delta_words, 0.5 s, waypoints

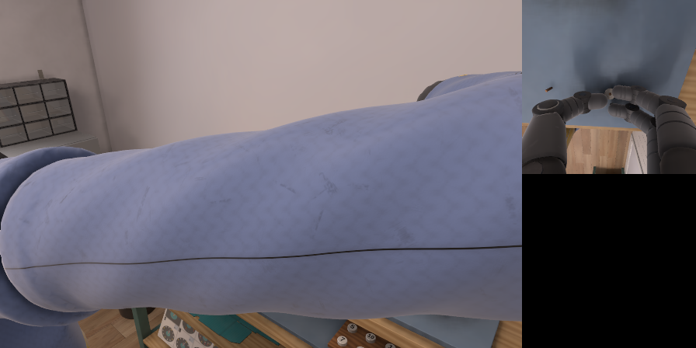R 288 483 534, -1 100 1, 75 1 -66, 3, tips 0 -14 158, 15 14 160, -15 10 159. Base. Camera 506, -1 39 92, 100 3 0

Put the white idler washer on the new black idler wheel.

R left 4 up 51 away 7 ccw 1 close 2t500501499i500497499m500500500 B500500500
